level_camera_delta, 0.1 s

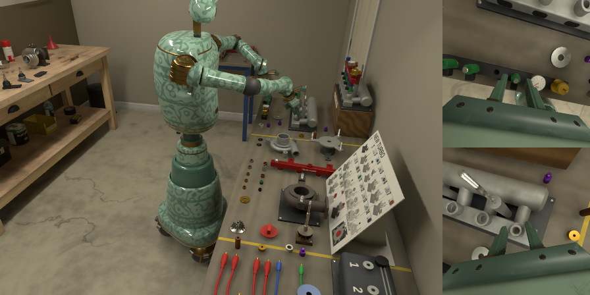R 426 781 1707, 48 87 15, 31 0 -95, 37. L 285 773 1935, 25 97 -5, -21 0 -98, 37. Base. Camera 851, 0 50 86, 100 0 0

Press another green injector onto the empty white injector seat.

R500499501500500500500 L500518500500500500500 B500500500
